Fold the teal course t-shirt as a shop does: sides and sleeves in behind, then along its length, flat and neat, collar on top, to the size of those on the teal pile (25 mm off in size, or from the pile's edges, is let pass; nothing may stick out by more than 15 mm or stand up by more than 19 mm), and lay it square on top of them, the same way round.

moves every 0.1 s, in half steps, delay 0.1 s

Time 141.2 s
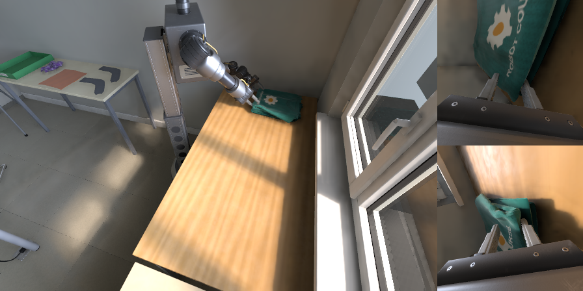C549 R565725547574561473443579522051e529662491 L581725590574561472443579521051e466680621

R480500506 L482500507
R472500509 L473500510500500503500
R463502512 L465502513
R459502513 L461502515
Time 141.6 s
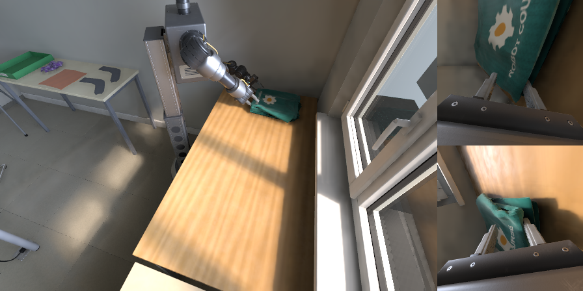C549 R562725548574561473443579522055e529663491 L578725591574562472442579522055e463680622

R459502513 L461502515
R463502512 L466502512
R476502507 L479502507
hold
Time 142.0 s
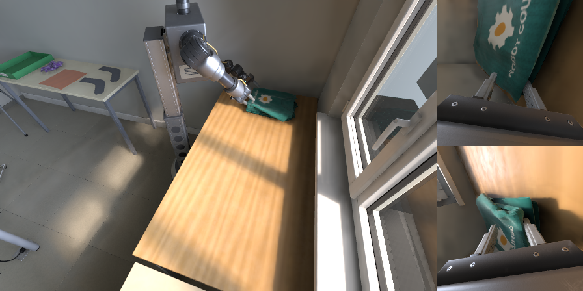C549 R555725551574561473443579522055e526664494 L570725593573562472442578522055e456680625

hold
hold
hold
R501502499 L504500499
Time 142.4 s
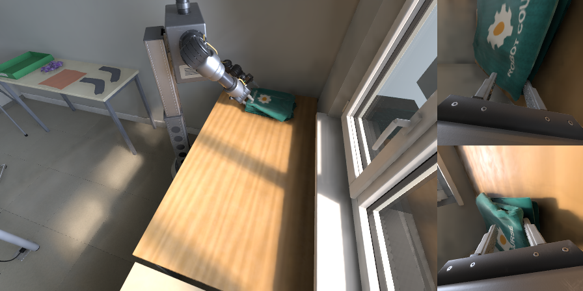C549 R553725551574562473443579522055e526664494 L569725594573562472442578522055e455680626

R506502497 L506500497
R513502496 L513500496
R518502493 L518502493
R522502491 L522502491
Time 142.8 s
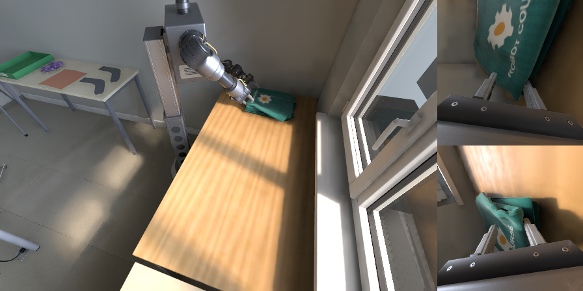C549 R554725551574562473442579522055e526664494 L571725593573562472442578522055e456680626

R524502490 L521502493
R525502491 L522502491
R524502493 L524502493
R523502494 L521502493
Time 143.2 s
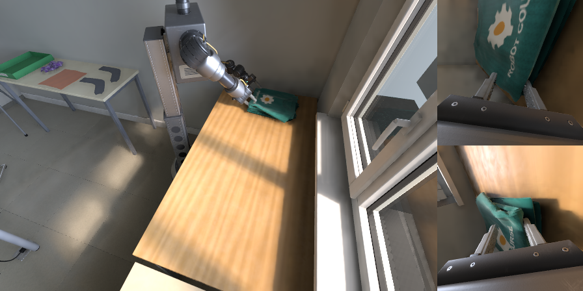C549 R559725549574562473442578522055e528663492 L575725592573562472442578522055e461680624

R521500493 L521500493
R521500493 L518500493
R520500494 L518500493
R515502496 L517502494
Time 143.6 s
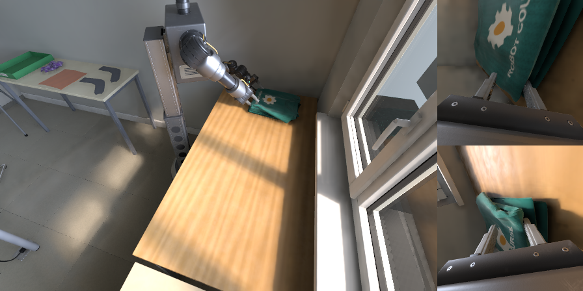C549 R563725548574562473442578522055e529663491 L579725590573562472442578522055e465680623

R511502497 L513502496
hold
hold
hold
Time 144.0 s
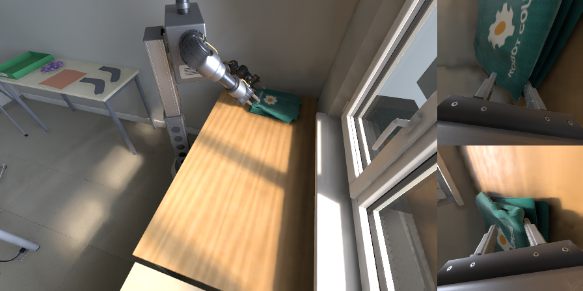C549 R564725547574562473442578522055e530662490 L581725590573562472442578522055e467680622

hold
R503498497 L503498500
R503494497 L503494500
R501492499 L501492499
R499492501 L500490500
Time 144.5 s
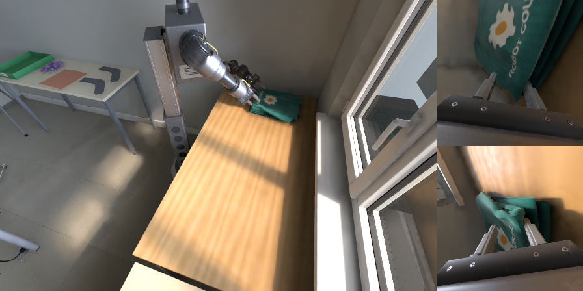C549 R565724547574562473442578522055e530662489 L581724590573562472442578522055e467680622

R494494503 L493494502
R487496504 L487496504
R476498507 L479500507
R472496509 L475498509e472502503
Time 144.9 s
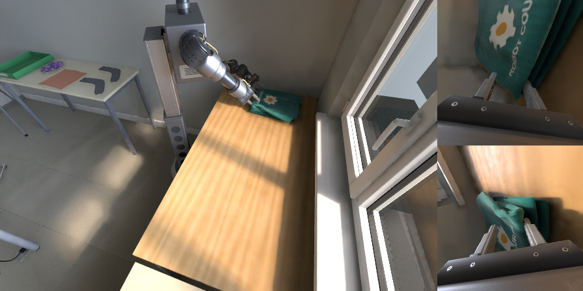C549 R563723548574562473442579522055e530662490 L579723590573562472442578522055e466680623

R475494509500498500500 L475494509
R482488505500498500506 L480488506500500500507
R491474497499494499500 L492470503
R500458492499490499513 L500454500500500500514
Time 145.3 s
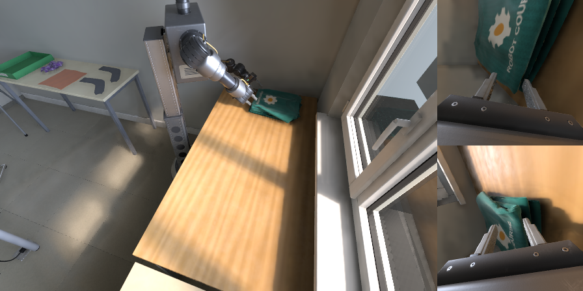C549 R559721549574562474442579522060e529662491 L575721592573562472442578522055e461680624

R504452487499488499500 L504444499
R507452484499488499507 L506446497500500500507
R511454480499488499500 L511450494501500501500
R518456478500488500507 L518454490501500504507
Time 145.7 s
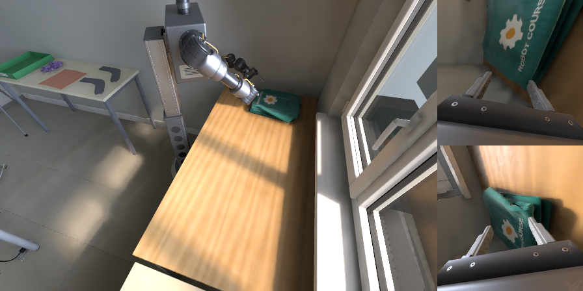C549 R559711546577561480441579516075e535660485 L576710592573562473442578522076e462679627

R525462474501490501500 L525460483502500507500
R532464470501492501507e530480454 L532460478503500508507
R538468467500492503500e529480450 L538464475504500510500
R542468468501492504506 L541464475504500510506
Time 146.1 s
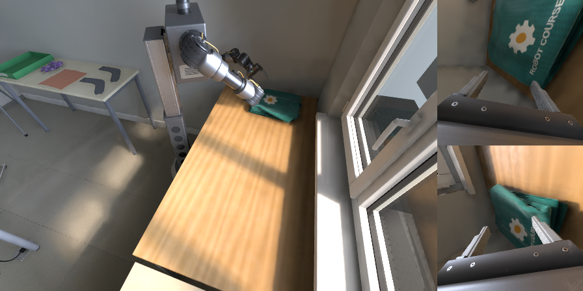C549 R565703541577562486439579512089e541656476 L581702588570566474438575523090e472677627

R545468468501492504500 L542466474504500510500
R545468468501494504505 L541468475504502510504
R545470471500494506500 L542472477502502510500
R545472477500494506503 L542474480502500510503
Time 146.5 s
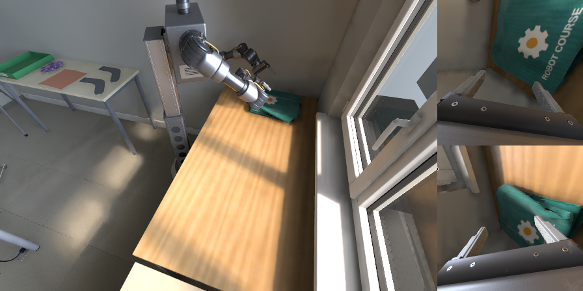C549 R574697535576565490436576509100e545654465 L589695583566572476433570526100e487673624

R544474481500496506500 L541476481503500508500
R544476481499496507503 L539476482503500508503
R545476479499496507500 L539478482503500508500
R546476481500496508500 L541478481503500508500
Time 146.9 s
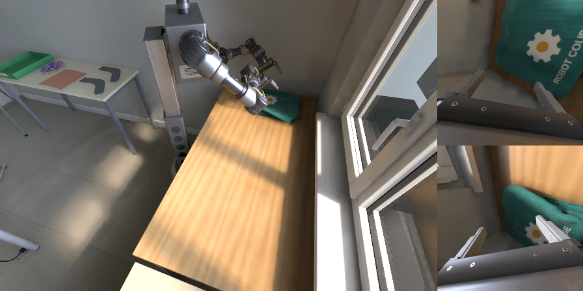C549 R583692530572569492432573507106e543655457 L598690579561576477429565527106e502667619

R546476481502498507500 L544480481504500507500e555468469
R546480481502498507503 L544482484503500506503
R541484484502498507500 L538486484503500506500
R535486487502498507500 L534488488503500506500
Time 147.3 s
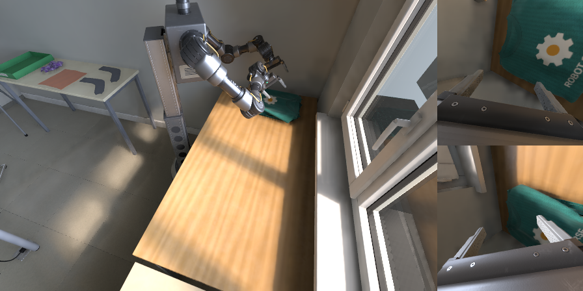C549 R593687526568573494427568506109e539660455 L607687576557579478426561528109e513661614

R528488491500498506500 L527490490501500504500
R525490491501498504500 L523492494
R518494493 L515496496500500503500
R510496496501500501500 L510496496
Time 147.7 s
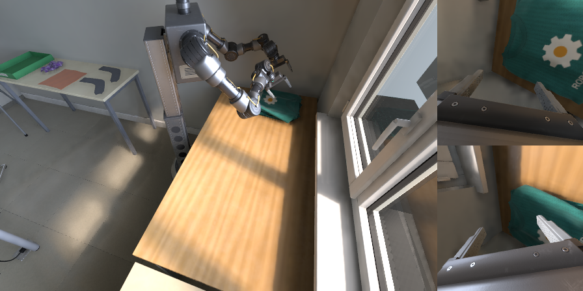C549 R598685524565576496424565505109e535664457 L612685574555581479424559529109e520655611

R504496499 L506498497
hold
hold
R500500500
hold
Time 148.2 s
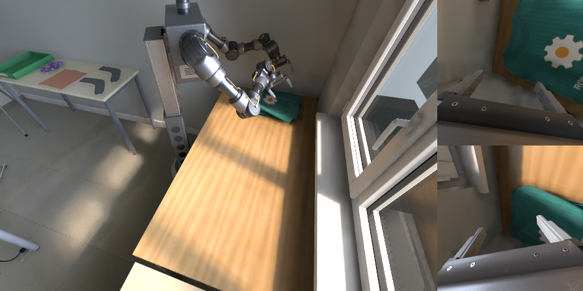C549 R599685524564576496424565506109e534664457 L613685573554581479424558529109e521654610

R500502500
R500504500497496500500
R501508499494492503500
R503514497493488504500
R503520497490484507500
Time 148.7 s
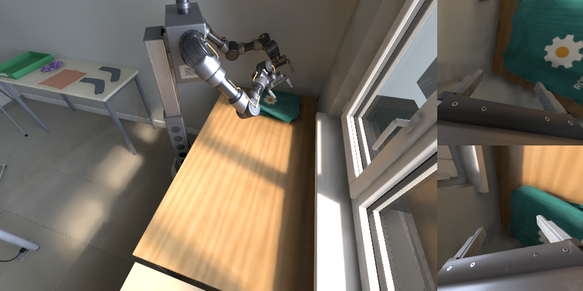C549 R600686524564577497423564503109e534665457 L613685573554581479424558529109e521654610

R504526496487480507500
R507528496487476507500
R507532496487474507500
R507532496487474507500
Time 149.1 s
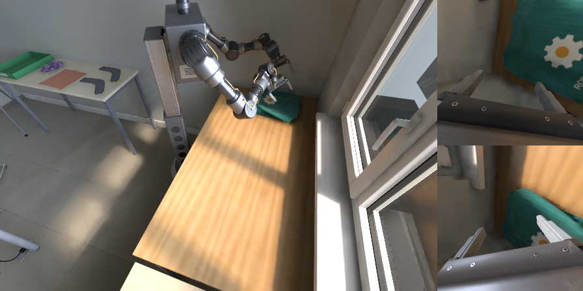C549 R601691523560580499421560487109e529668459 L613685573554581479424558529109e521654610

R506532494486474509500
R506530494486474509500
R506530494487472507500
R507530493489472506500
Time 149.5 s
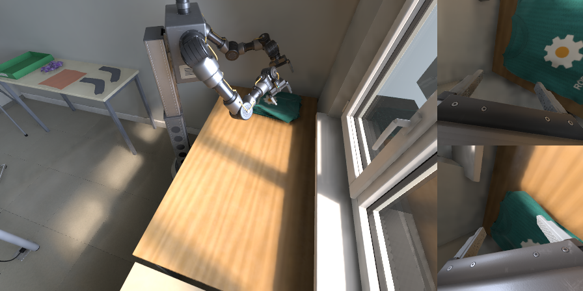C549 R602697522555583502422553466109e525671462 L613685573554581479424558529109e521654610

R506532494489472506500
R507530496489472506500
R507530496489472506500
R507532496490472507500
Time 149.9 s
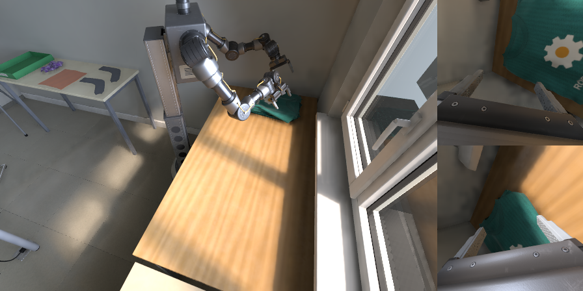C549 R604704521551586506429546447109e523672464 L613685573554581479424558529109e521654610

R507532496490472507500
R506532494490472507500
R506530494490470504500
R506530494490470504500
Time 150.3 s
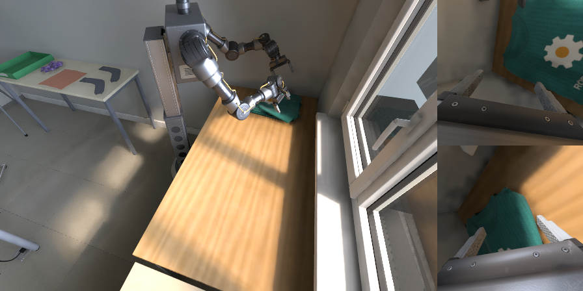C549 R605710520545589509439538430109e523672466 L613685573554581479424558529109e521654610

R507530493490470504500
R508530494493472504500
R507530496493472504500e510494501
R506528494493474504500
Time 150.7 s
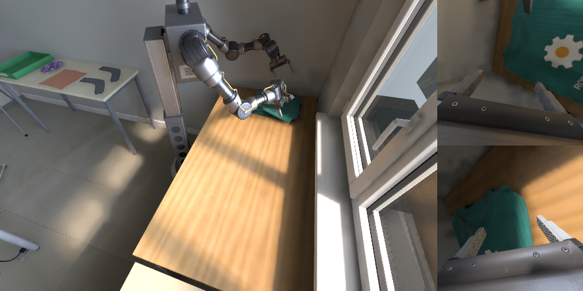C549 R607717519540591512454531417109e525671466 L613685573554581479424558529109e521654610

R504522496494478503500
R504514496499484501500
R501512499499490501500
R501506499499494501500
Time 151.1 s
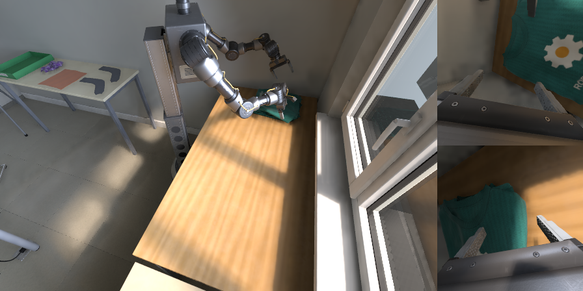C549 R608722518536592515468527409109e528669466 L613685573554581479424558529109e521654610

hold
hold
hold
R500506500
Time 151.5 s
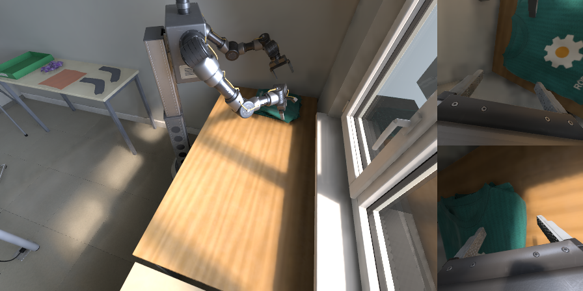C549 R608722518535592515470526408109e528669466 L613685573554581479424558529109e521654610

R501512501
R503520503
R503524503501500499500
R503528503
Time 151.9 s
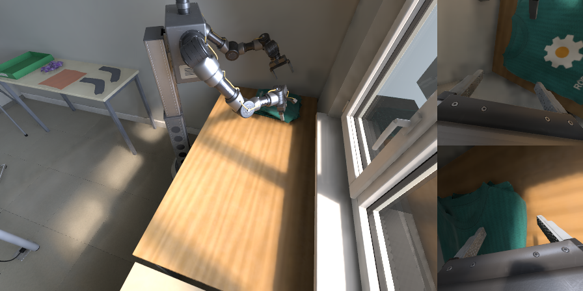C549 R608725518535592515470526408109e529668466 L613685573554581479424558529109e521654610

R501528501
R501522501
R501516501500500500496
R501508504
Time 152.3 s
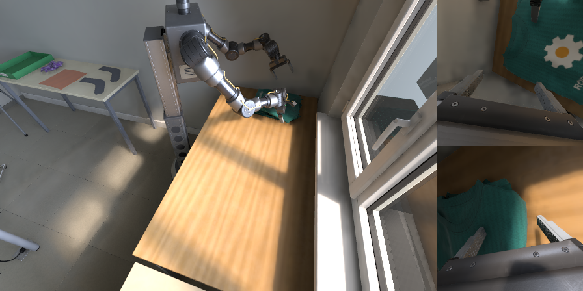C549 R609730519535592516470527409109e529668465 L613685573554581479424558529109e521654610

R503504508501500499488
R503500511
R503500511503500500491
R504498513
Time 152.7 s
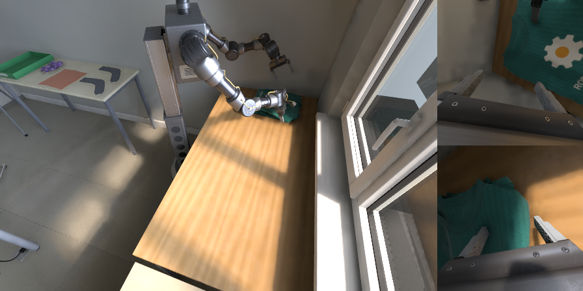C549 R609731520536592516470528409090e530667466 L613685573554581479424558529109e521654610

R503496511500500500491
R503494511496500501500
R503494508492500503492
R503494508489502503500
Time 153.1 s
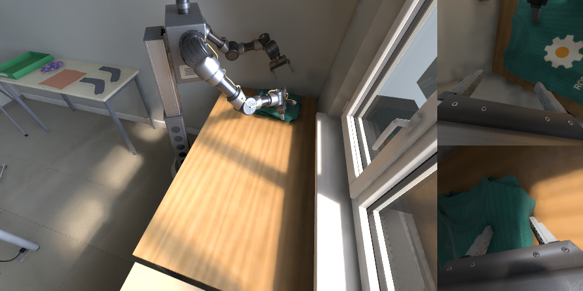C549 R610730523535592515470527408073e531666468 L613685573554581479424558529109e521654610

R503494508489502503500
R502494507
hold
hold
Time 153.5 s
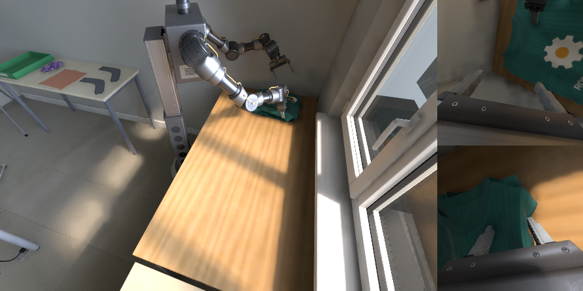C549 R610729524534594509468520407071e534664472 L613685573554581479424558529109e521654610

hold
hold
R501500504499500501493
R503500508499500501490
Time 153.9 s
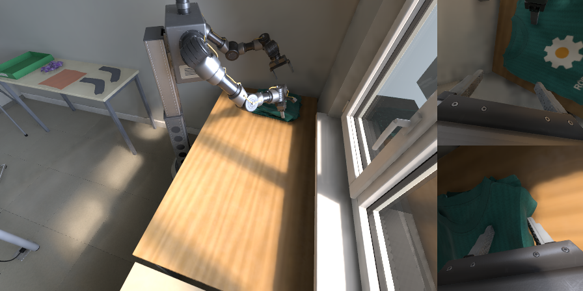C549 R610729524534594509469521407071e534664472 L613685573554581479424558529109e521654610

R503498511496500501490
R503498511496502501490
R503498511494502503490
R503500508493502502490
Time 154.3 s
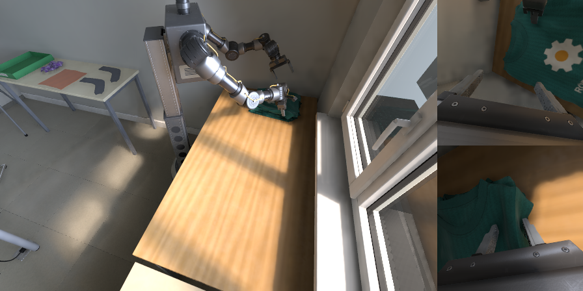C549 R611729526532594506468517407052e535662475 L613685573554581479424558529109e521654610

R503500511496500501490
R503502508496500501497
R502502507
hold
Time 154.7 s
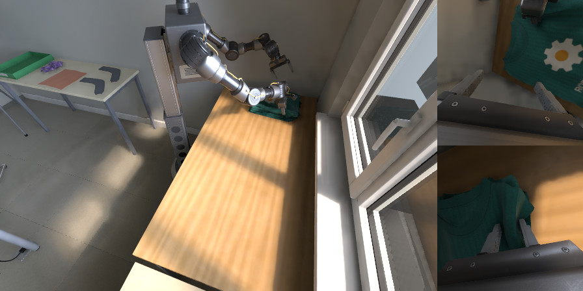C549 R612729527531595503467513406039e537660478 L613685573554581479424558529109e521654610

hold
hold
R501502504503500500492
R503500508503500500490
R503502508501500499492
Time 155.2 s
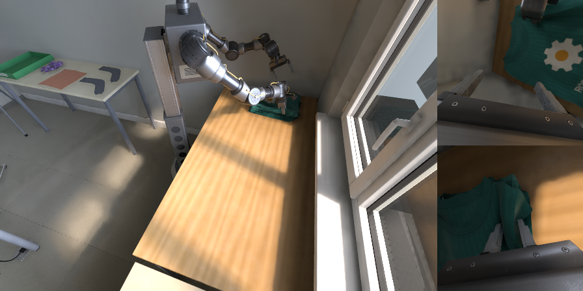C549 R612729528531595503467514407031e538659479 L613685573554581479424558529109e521654610

R503502508500500500490
R503502506
R503502506500500500493
R503502508
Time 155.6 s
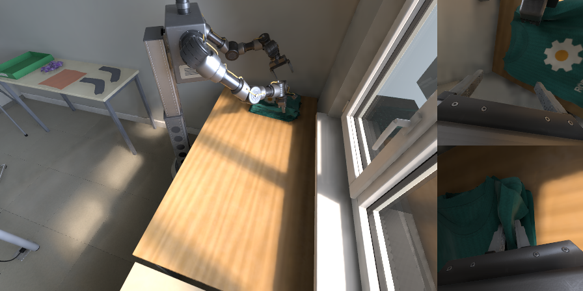C549 R612729530532595504467514407020e538658480 L613685573554581479424558529109e521654610

hold
hold
hold
R501504501
R500504500500500500506
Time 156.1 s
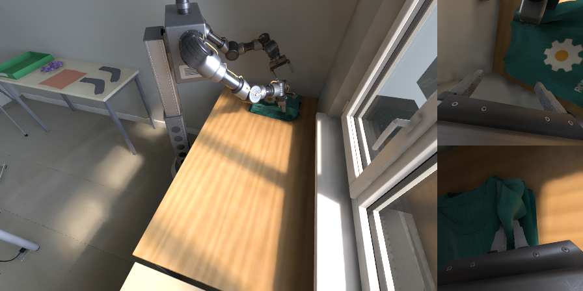C549 R613729531532595504467515407015e539658481 L613685573554581479424558529109e521654610

R500502497
R500498494500500500514
R498492493
R498486493
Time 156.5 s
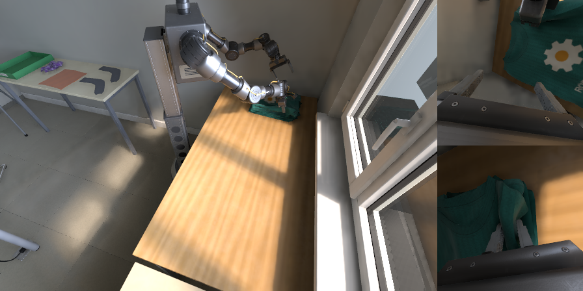C549 R613729530532595503467514407029e538658481 L613685573554581479424558529109e521654610

R499482496
R499480496
R499482499
R500486500
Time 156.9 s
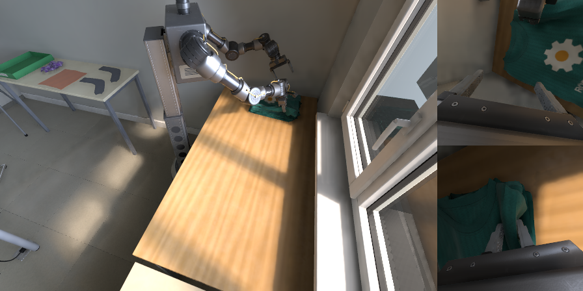C549 R612725529532595504468515407029e538659479 L613685573554581479424558529109e521654610

R501492501
R500494500
hold
hold
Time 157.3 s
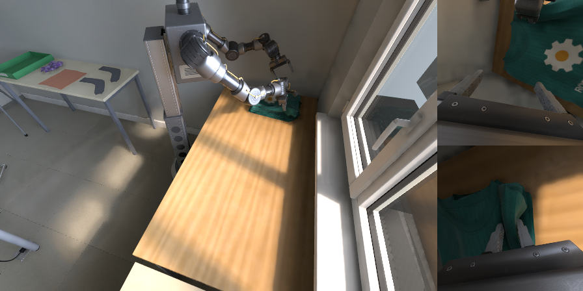C549 R612723529532595504467515407029e538659479 L613685573554581479424558529109e521654610

hold
R500500500500500500487
R500498497500500500471
R499496499
hold
R500498500
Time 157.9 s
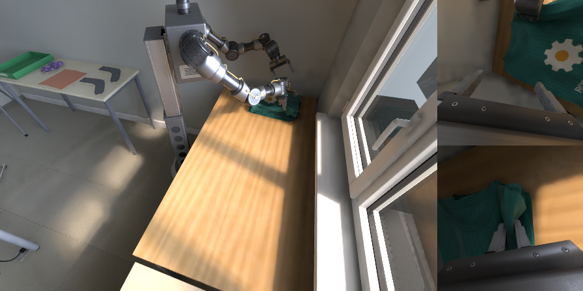C549 R612723529532595504467514407014e538659478 L613685573554581479424558529109e521654610

hold
hold
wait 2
R501498501503500500500
R500494503507500498500
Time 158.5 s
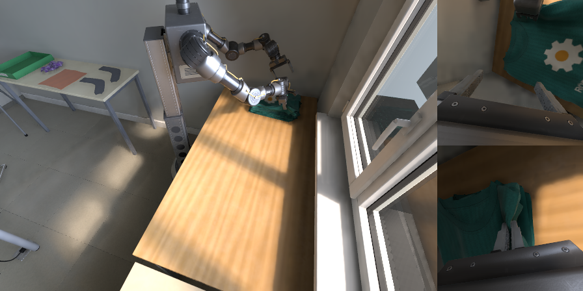C549 R612723529532595504467515407007e538659478 L613685573554581479424558529109e521654610

R500490506513498496500
R502486507517498494500
R503484508520496494500
R504482513521496493500
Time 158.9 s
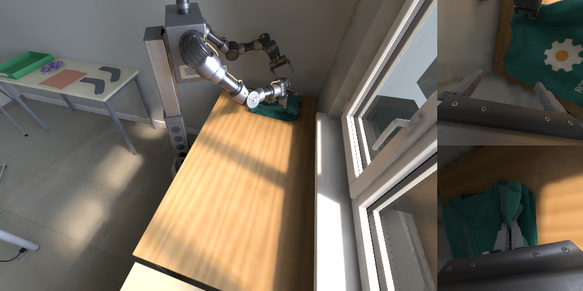C549 R613720530534593513469524408007e536661476 L613685573554581479424558529109e521654610

R504484513522496491500e477520486
R503482511522498491500
R503482508521498493500
R503484508518498493500
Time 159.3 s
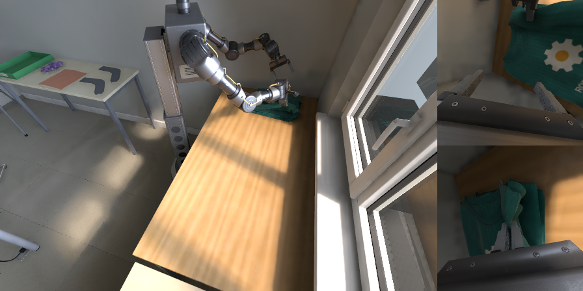C549 R613717533539588527473539412007e532665473 L613685573554581479424558529109e521654610

R503490508514498494500
R503492506510498496500
hold
R499498501503500500500
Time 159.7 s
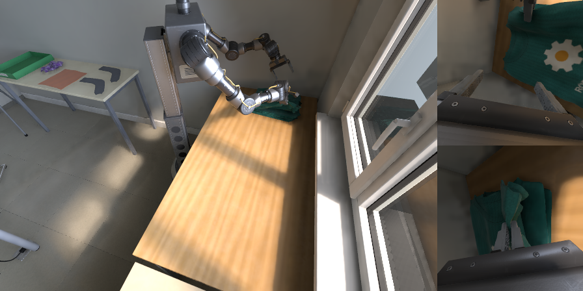C549 R614715534541584535476548415007e530667471 L613685573554581479424558529109e521654610

hold
hold
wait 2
R499500499504498499500
R499502496507498498500
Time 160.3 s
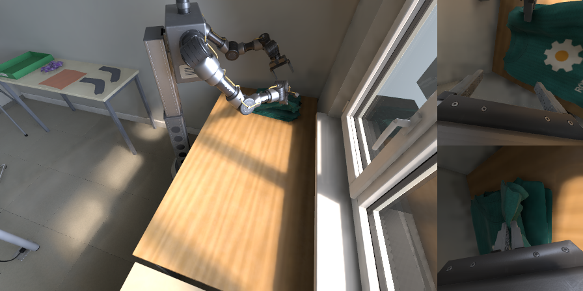C549 R614715534541584536476548416007e530667471 L613685573554581479424558529109e521654610

R497504492513498498500
R496506490517496497500
R497508486521496498500
R496508485523496497500
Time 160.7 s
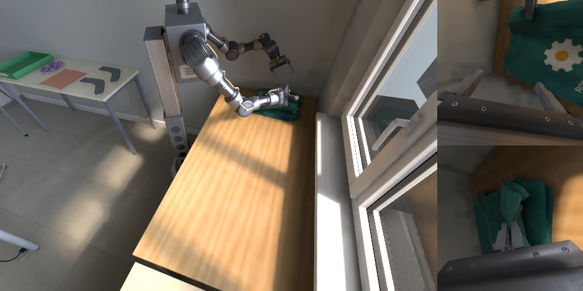C549 R613716532542579545478556420007e528669469 L613685573554581479424558529109e521654610

R496508485523496497500
R494510486523496497500
R494512486521494498500
R494512486521494498500
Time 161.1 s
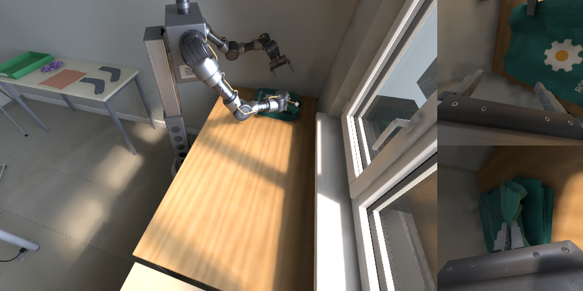C549 R612718529541571557481568429007e525671464 L613685573554581479424558529109e521654610

R497510486521496498500
R494514486523496497500
R494516486520496497500
R494516486518496495500
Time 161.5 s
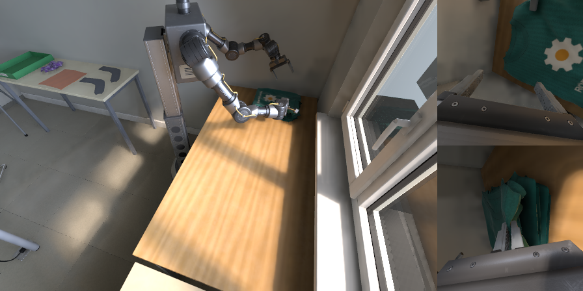C549 R611720526540561569485578440007e524672461 L613685573554581479424558529109e521654610

R496516487520496497500
R496518487520496497500
R497516492517496497500
R497516492516498498500
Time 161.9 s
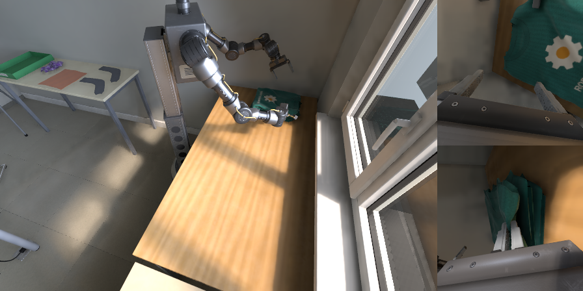C549 R610724524540550577488586450007e525671458 L613685573554581479424558529109e521654610

R499510496511498500500
R499508496506498500500
hold
hold
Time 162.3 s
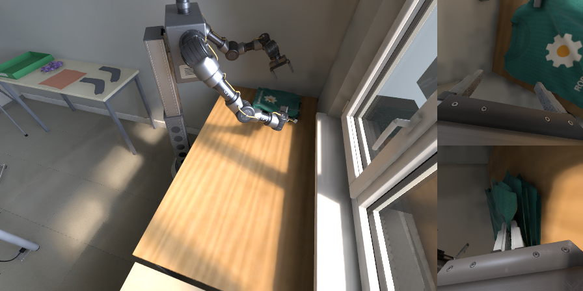C549 R610726523539545581489589456007e528668458 L613685573554581479424558529109e521654610

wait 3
R499498501501500499510
R500496503501500499516
R500492503
R501488504
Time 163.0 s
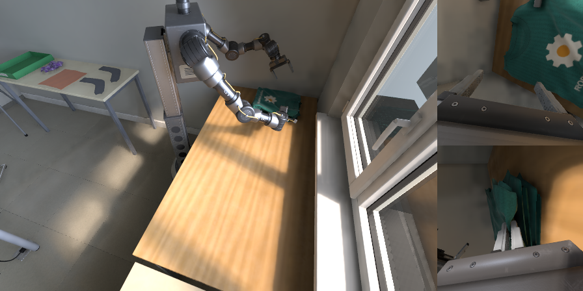C549 R610726523539544581490589456011e528669458 L613685573554581479424558529109e521654610

hold
hold
R499500496
R497498492
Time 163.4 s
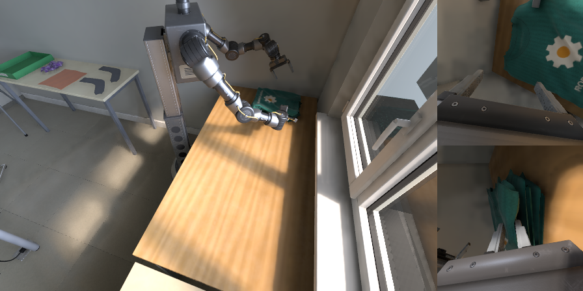C549 R610724524539544581490589456023e528669458 L613685573554581479424558529109e521654610

R494498483
R493498476
R488496466e483512483
R487494462
